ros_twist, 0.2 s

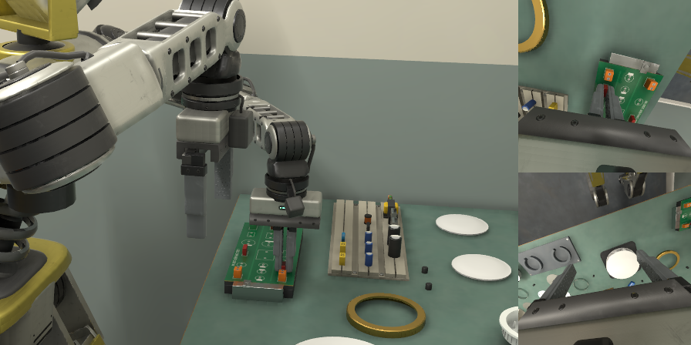R 313 -137 1070, 0 0 -100, 0 100 0, 110. L 346 209 839, 0 0 -100, -100 -7 0, 6. Base. Camera 527 -961 1411, -18 93 -33, 98 20 2

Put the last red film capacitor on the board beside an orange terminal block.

right_twist: {linear: {x: 0.000, y: 0.000, z: 0.000}, angular: {x: 0.00, y: 0.00, z: 0.00}}
right_gripper: {position: 0.110}
left_twist: {linear: {x: 0.000, y: -0.001, z: -0.002}, angular: {x: 0.00, y: 0.00, z: 0.00}}
left_gripper: {position: 0.021}
cmd_vel: {linear: {x: 0.000, y: 0.000}, angular: {z: 0.00}}
